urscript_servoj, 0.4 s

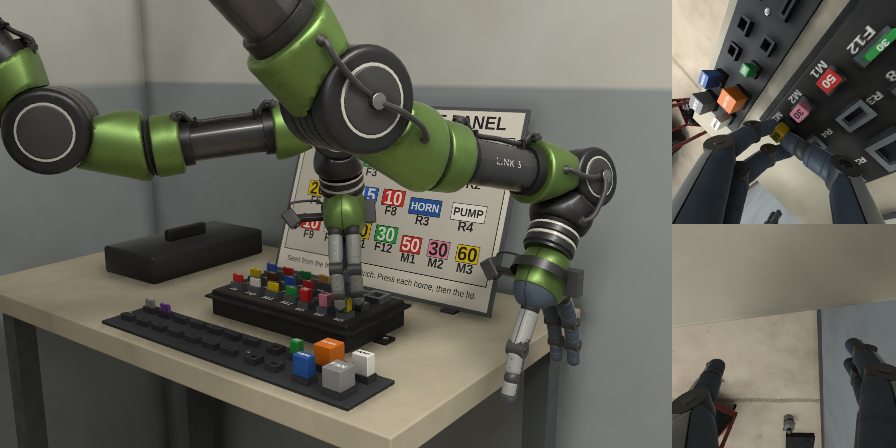R joints 18 37 41 -13 -116 -19, 570 -400 5, 0 0 -100, 100 0 0, 126, tips 0 -75 146, 12 74 147, -12 74 147. L joints -41 27 70 -19 -88 -102, 500 -160 62, -23 -26 -94, 77 54 -34, 0, tips 0 4 141, 12 -14 147, -12 5 140. Torso joints 752. Base. Camera -225 -773 376, 73 64 -22, 66 -75 -1
servoj([0.3088, 0.6509, 0.7099, -0.2187, -2.0243, -0.3370]) # right
rq_move(0) # right
set_thumb([0.000, -0.075, 0.146]) # right
set_index([0.012, 0.074, 0.147]) # right
set_middle([-0.012, 0.074, 0.147]) # right
servoj([-0.7147, 0.4692, 1.2134, -0.3231, -1.5285, -1.7876]) # left
rq_move(255) # left
set_thumb([0.000, 0.004, 0.141]) # left
set_index([0.012, -0.014, 0.147]) # left
set_middle([-0.012, 0.005, 0.140]) # left
set_torso([0.752])
set_base([0.000, 0.000, 0.0000])

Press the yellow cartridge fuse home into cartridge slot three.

servoj([0.3090, 0.6515, 0.7070, -0.2185, -2.0223, -0.3368]) # right
servoj([-0.7164, 0.4699, 1.2173, -0.3221, -1.5339, -1.7885]) # left
set_thumb([0.000, 0.006, 0.141]) # left
set_index([0.012, -0.017, 0.147]) # left
set_middle([-0.012, 0.003, 0.141]) # left
